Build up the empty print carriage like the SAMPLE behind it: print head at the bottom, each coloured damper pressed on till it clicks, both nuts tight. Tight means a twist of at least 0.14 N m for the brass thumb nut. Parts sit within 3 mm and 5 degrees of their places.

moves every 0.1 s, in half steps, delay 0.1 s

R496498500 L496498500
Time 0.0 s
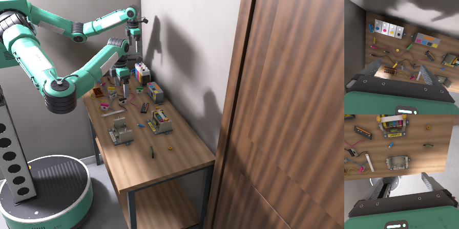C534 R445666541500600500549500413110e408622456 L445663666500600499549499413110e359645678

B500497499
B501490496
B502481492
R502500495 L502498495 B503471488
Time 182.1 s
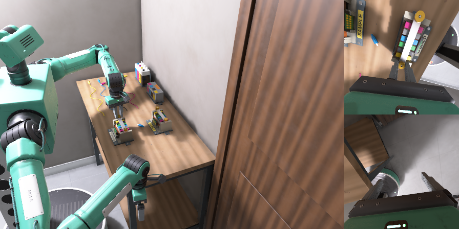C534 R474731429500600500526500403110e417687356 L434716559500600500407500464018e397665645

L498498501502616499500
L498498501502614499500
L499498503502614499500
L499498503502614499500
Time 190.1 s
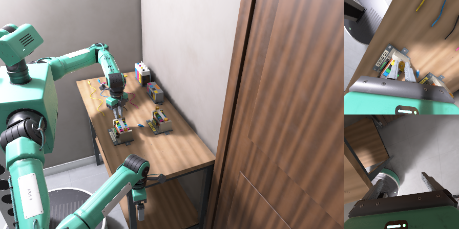C534 R474731429500600500526500403110e417687356 L434716559500600499571501570018e397663645

hold
hold
L498498501500460500510
L498498501500420500500e502496499
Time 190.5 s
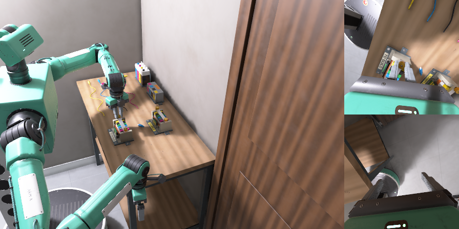C534 R474731429500600500526500403110e417687356 L434716559499600500572501569018e397663645

L498498501500394500500
L498498501500384500500
L497498499500380500500
L496500500500378500500e502500499
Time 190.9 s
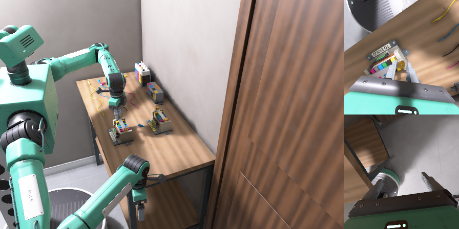C534 R474731429500600500526500403110e417687356 L434716559500600500504500600028e397663645

L496500502500376500500
L498500501499378498500
L498500501499378498500
L498498501498378501500e500502500
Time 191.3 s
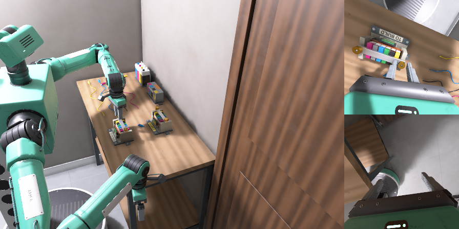C534 R474731429500600500526500403110e417687356 L434717559501600500419500559028e397664645

L498498501498376501500
L498498501500376500500
L498500501500376500500e501502502
L498498501498378501500
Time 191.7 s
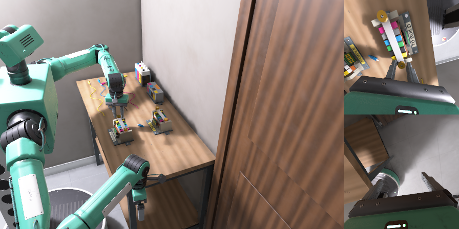C534 R474731429500600500526500403110e417687356 L434716559500600500401500486028e397664645

L498498501498376501500
L498498501500376500500
L498500501500378500500e502498499
L498500501500378500500
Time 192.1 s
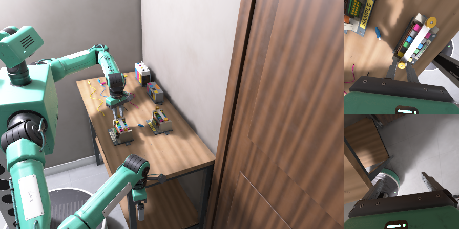C534 R474731429500600500526500403110e417688356 L434717559500600500448500415028e397665645

L496498502499378498500
L496500500499378498500
L498500501498378501500e501504497
L498500501498378501500
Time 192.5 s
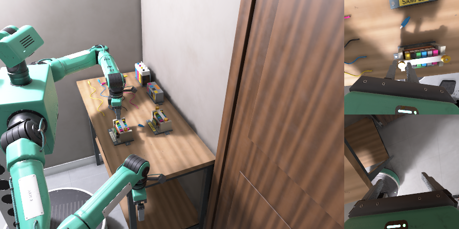C534 R474731429500600500526500403110e417687356 L434717559500600501531501405028e397666645

L498498501498376501500
L496500500499378498500e501504497
L498498501499388498500
L498498501500408500500
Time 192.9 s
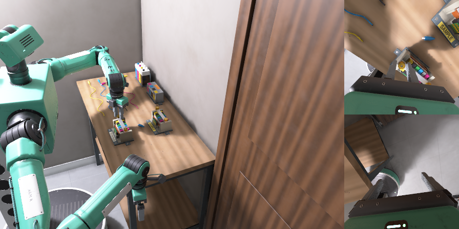C534 R474731429500600500526500403110e417687356 L434717559500600500593500463028e397666645

L498498501498444501500
L497498499500478500500
hold
hold
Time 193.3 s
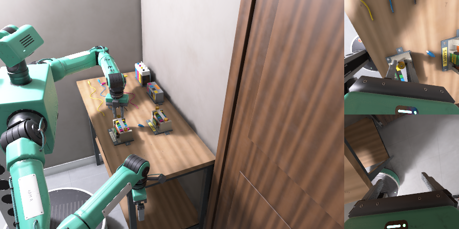C534 R474731429500600500526500403110e417687356 L434717559500600500600500496028e397667645

L498500501500536500472
L498500501500574500500e499496503
L498500501500600500500
L498500501500608500500
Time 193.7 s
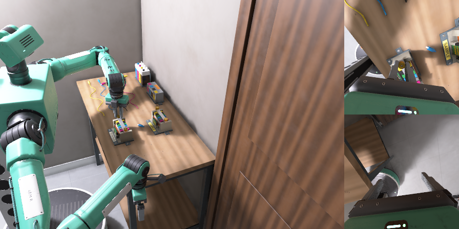C534 R474731429500600500526500403110e417687356 L434717559500600500593500464019e397666645

L498500501500612500500
L498500501500612500500e502490499
L498500501500614500500
L498498501502614499500
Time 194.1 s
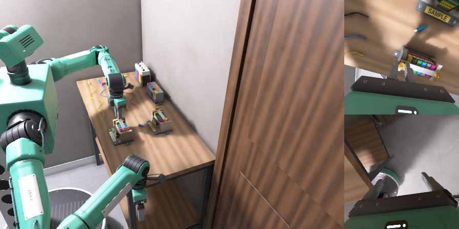C534 R474731429500600500526500403110e417687356 L434717559499600500539500408019e397665645

L498498501502614499500
L498498501502614499500
L498498501500614500500
L498498501500614500500e500496500
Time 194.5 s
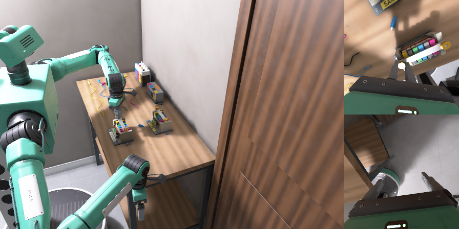C534 R474731429500600500526500403110e417687356 L434717559500600500460500408018e397665645

L498498501502614499500
L498498501502614499500
L498498501502614499500
L498498501499612498500e498492501
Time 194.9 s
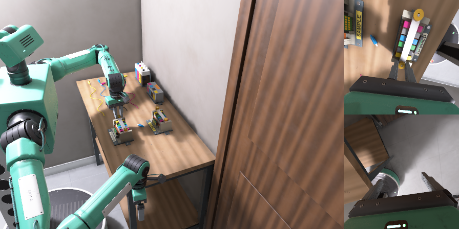C534 R474731429500600500526500403110e417687356 L434717559500600501403500476018e397665645

L498498501500612500500
L498498501500614500500
L498498501502614499500
L498498501501610497500
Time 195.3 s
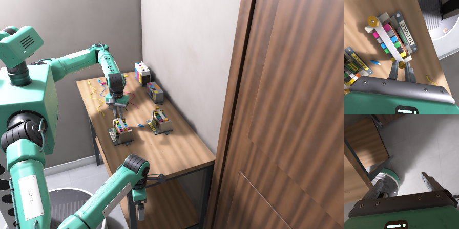C534 R474731429500600500526500403110e417688356 L434717559500600500411500545018e397664645

L498498501499584498500e499494498
L498498501500556500500
L498498501500540500500
L498498501500538500500
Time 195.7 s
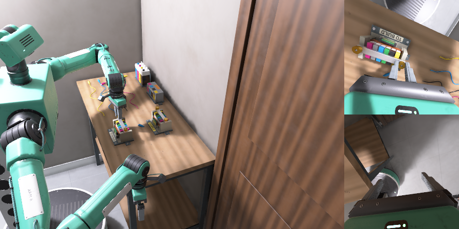C534 R474731429500600500526500403110e417687356 L434717559500600500447500585018e397663645

L498498501500538500500
L498498501500542500500
L498498501500566500500
L498498501500594500500
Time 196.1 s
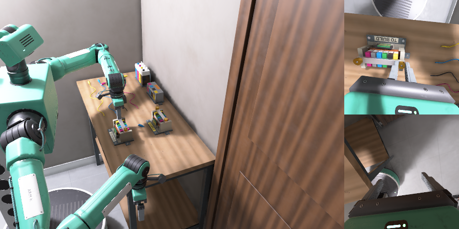C534 R474731429500600500526500403110e417687356 L434717559500600500475500597018e397663645

L498498501502610499500
L498498501501612497500e500496500
L498498501500602500500
L498498501500586500500
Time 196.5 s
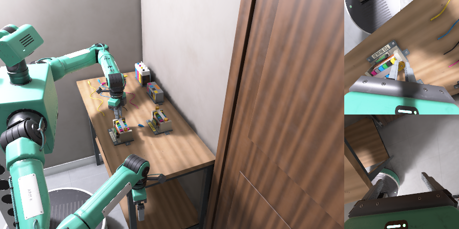C534 R474731429500600500526500403110e417687356 L434717559500600500549500587018e397663645

L498498501500554500500
hold
hold
hold
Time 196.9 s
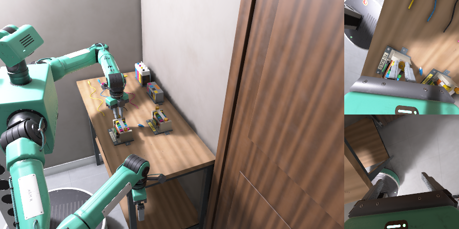C534 R474731429500600500526500403110e417687356 L434717559499600500574501568018e397663645

L498498501500462500510
L498498501500420500500e499498503
L498498501500394500500
L496498502500384500500
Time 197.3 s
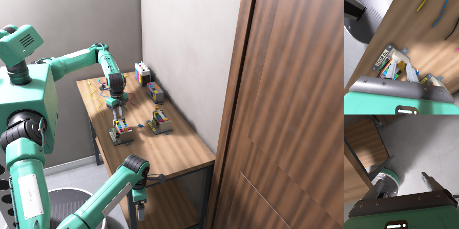C534 R474731429500600500526500403110e417687356 L434717559500600500544500590028e397663645

L496498502499380498500e498500501
L496500502499378498500
L498500501500378500500
L500500500498378501500
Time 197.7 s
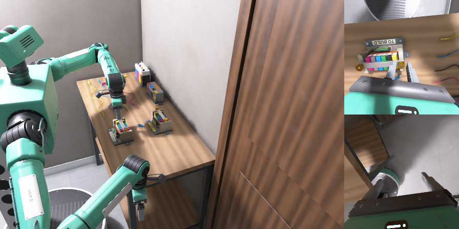C534 R474731429500600500526500403110e417687356 L434717560500600500451500587028e397663645

L498500501498378501500e500502500
L498498501500378500500
L497498499500376500500
L497500499500376500500e504500498
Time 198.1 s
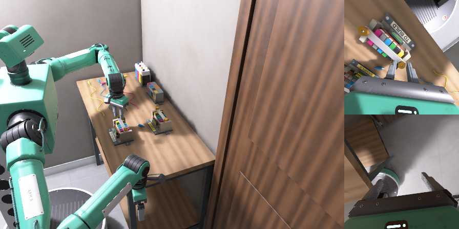C534 R474731429500600500526500403110e417687356 L434717559500600500404500529028e397664645

L498498501498378501500
L498498501500376500500
L496500502500378500500
L498498501499378498500e500502500
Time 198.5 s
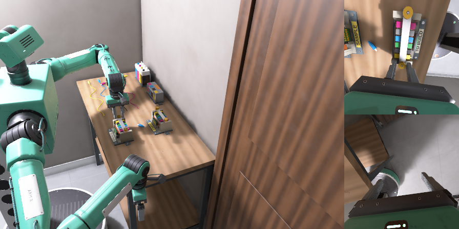C534 R474731429500600500526500403110e417687356 L434717559500600501416500445028e397665645

L498498501497378499500
L498498501498378501500
L496500502498378501500e501504497
L496500500500376500500
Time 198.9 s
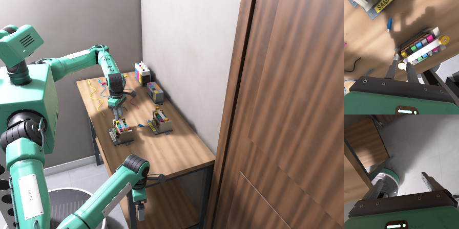C534 R474731429500600500526500403110e417687356 L434717559500600500488500401028e397665645

L497500499500376500500
L498498501498378501500e501504497
L498498501497378499500
L498498501499380498500
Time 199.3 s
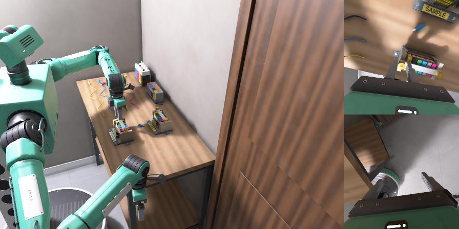C534 R474731429500600500526500403110e417687356 L434717559499600500576500435028e397666645

L496500502500390500500e500502500
L498500501500406500500
L498498501500442500500
hold
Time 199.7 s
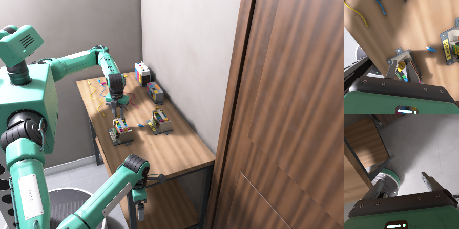C534 R474731429500600500526500403110e417687356 L434717559500600500600500492028e397667645

hold
hold
L498500501500536500472
L498500501500574500500
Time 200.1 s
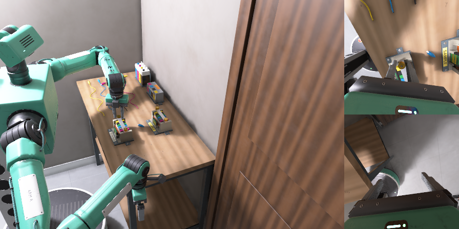C534 R474731429500600500526500403110e417687356 L434717559499600500600501494028e397667645

L498498501500598500500
L498498501500608500500e499494503
L498498501500612500500
L498498501502614499500
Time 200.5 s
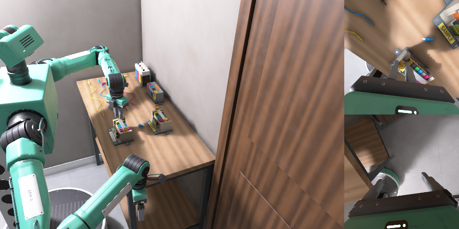C534 R474731429500600500526500403110e417687356 L434717559499600500572500430019e397666645

L498498501502614499500
L498498501500614500500
L496498502500612500500e500490500
L496498502502614499500
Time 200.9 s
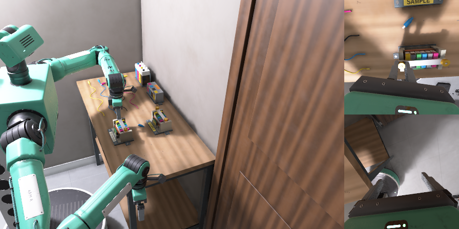C534 R474731429500600500526500403110e417687356 L434717559500600500499500400019e397665645

L496498502502612499500
L496498502502612499500
L498498501502612499500
L498498501502614499500
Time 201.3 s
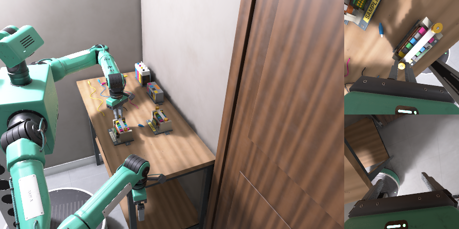C534 R474731429500600500526500403110e417687356 L434717559500600500427500432019e397665645

L498498501502614499500e502494499
L498498501502614499500
L498498501502614499500
L498498501500614500500
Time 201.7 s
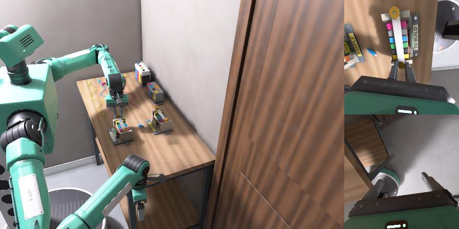C534 R474731429500600500526500403110e417687356 L434717559500600500400500506019e397664645

L498498501500614500500e500496500
L498498501500614500500
L498498501502612499500
L498498501502612499500
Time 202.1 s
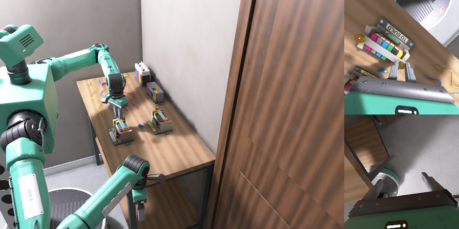C534 R474731429500600500526500403110e417687356 L434717559500600500436500577019e397664645

L498498501500614500500e499490503
L498498501500614500500
L498498501500612500500
L498498501499610498500
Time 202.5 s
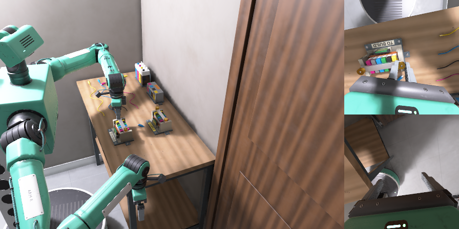C534 R474731429500600500526500403110e417687356 L434717559500600500511500599019e397663645

L498498501499602498500
L498498501502588499500
L498498501502554499500
hold
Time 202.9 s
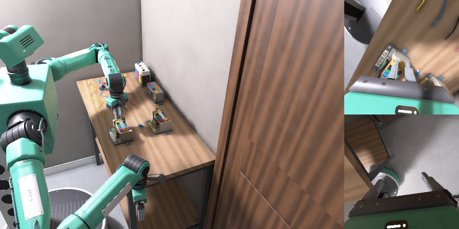C534 R474731429500600500526500403110e417687356 L434717559500600500571500570019e397663645

hold
hold
L498498501500460500510e499496503
L498498501499420498500
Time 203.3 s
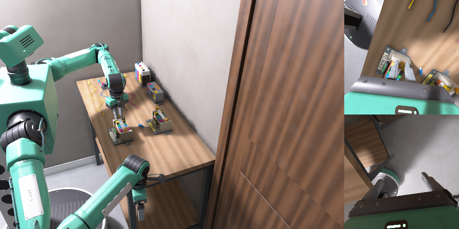C534 R474731429500600500526500403110e417687356 L434717559500600500572500569019e397663645

L498498501499394498500
L498498501500384500500e502504499
L498498501498378501500
L498498501498378501500e500496500
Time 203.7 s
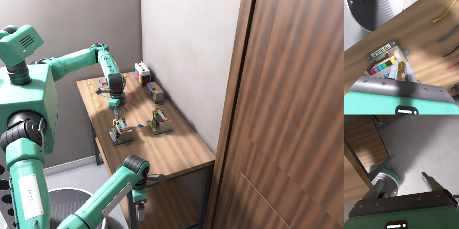C534 R474731429500600500526500403110e417687356 L434717559500600500504500600019e397663645

L498498501500376500500
L498498501500378500500
L498498501499378498500
L496500502500378500500
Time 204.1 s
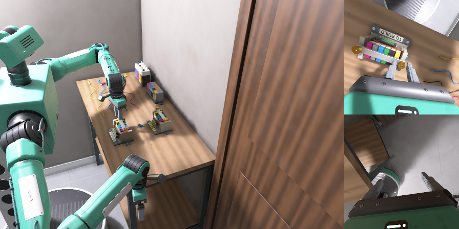C534 R474731429500600500526500403110e417688356 L434717559500600500426500567029e397664645

L496500502500376500500e502500499
L498500501498378501500
L498498501498378501500
L497500499498378501500
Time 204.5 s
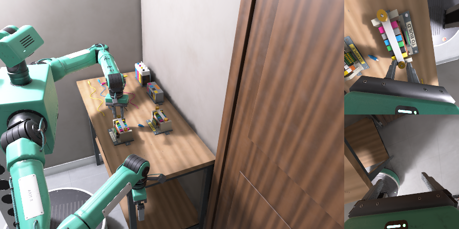C534 R474731429500600500526500403110e417687356 L434717560500600500401500486029e397665645

L498498501500376500500e502502499
L498500501500376500500
L498498501500378500500
L497500499500378500500e501502502
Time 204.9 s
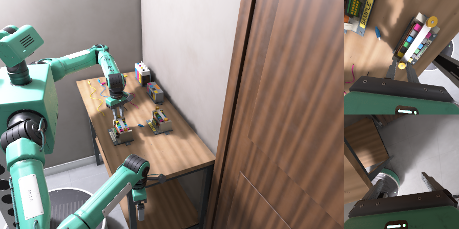C534 R474731429500600500526500403110e417687356 L434717560500600500448500415029e397665645

L497500499500378500500
L498500501499376498500
L498498501497376499500
L496498502498378501500e498502501
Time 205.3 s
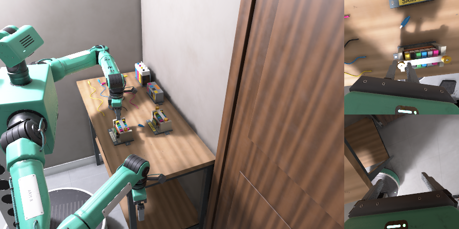C534 R474731429500600500526500403110e417687356 L434717559500600501532501405029e397667645

L496498502500378500500
L498498501500380500500
L497500499499390498500e500504500
L498500501499406498500
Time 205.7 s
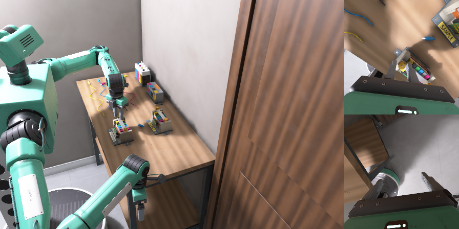C534 R474731429500600500526500403110e417687356 L434717559499600500593501462029e397667645

L498498501500442500500
hold
hold
L498500501499500498500
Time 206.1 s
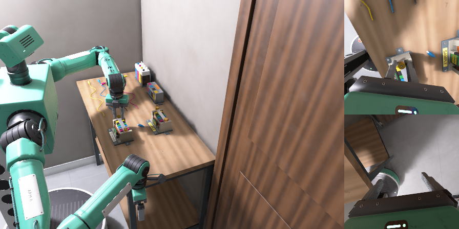C534 R474731429500600500526500403110e417687356 L434717559499600500600501496029e397667645

hold
hold
L497498499500536500472
L497498499500574500500
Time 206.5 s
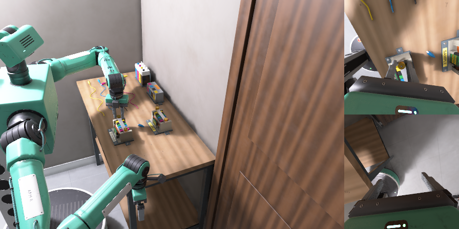C534 R474731429500600500526500403110e417687356 L434717559500600500600500494027e397667645

L498498501500598500500
L498498501500608500500e503492496
L498498501502612499500
L498498501502614499500
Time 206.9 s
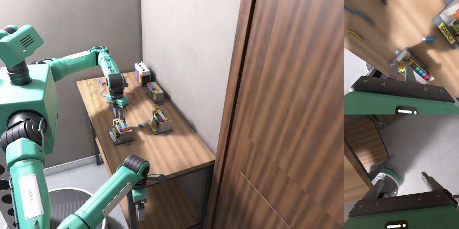C534 R474731429500600500526500403110e417687356 L434717559500600500572500431019e397666645

L498498501500500500500
hold
hold
hold
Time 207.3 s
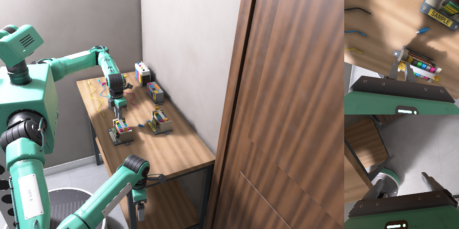C534 R474731429500600500526500403110e417687356 L434717559500600500565500424019e397667645

hold
L498498501500502500500
L498498501500514500500
L498498501500526500500
L498498501500522500500
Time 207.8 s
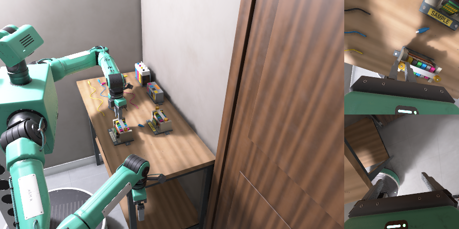C534 R474731429500600500526500403110e417687356 L434717559500600500558500418019e397667645

hold
hold
L498498501500534500500e502492499
L498498501500570500500
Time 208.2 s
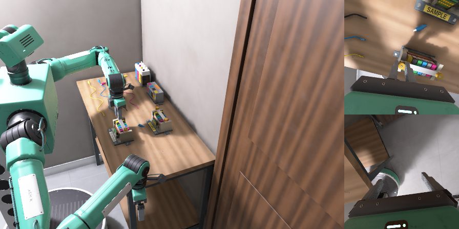C534 R474731429500600500526500403110e417687356 L434717559499600500547500412019e397666645

L498498501500594500500
L498498501500604500500
L498498501500610500500
L498498501500606500500e502494499
